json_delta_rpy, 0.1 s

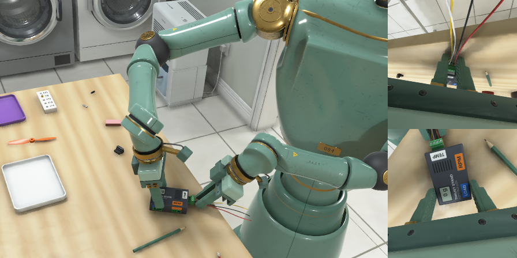R 450 -353 836, -8 25 -97, 95 31 1, 59. L 410 -259 817, 19 -54 -82, 94 33 0, 15. Camera 1184 -91 1658, -76 -21 -62, -35 93 12

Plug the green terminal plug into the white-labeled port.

{"right": {"grip": 0.42}, "left": {"position": {"x": 0.9, "y": -2.6, "z": -0.2}}}
